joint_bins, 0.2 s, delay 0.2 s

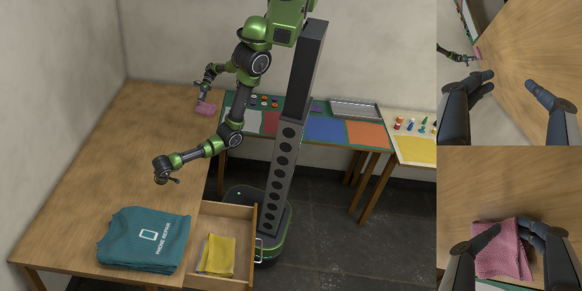R joints 30 32 28 51 -95 39, 553 -334 791, 16 33 -93, 12 -94 -32, 27, tips 0 -23 145, 12 22 146, -12 21 146. L joints 52 6 82 21 -91 -144, 387 409 877, 16 -82 -56, 20 58 -79, 51, tips 0 35 145, 12 -34 147, -12 -33 146. Torso joints 733. Base. Camera -242 1482 2113, 25 -72 -65, -93 -37 5

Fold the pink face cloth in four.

126 117 156 126 122 142 56 128 127 128 128 128 128 128 128 128 128 128 128 128 128 128 105 128 128 128 128 128 128 128 128 128 128 128 128 128
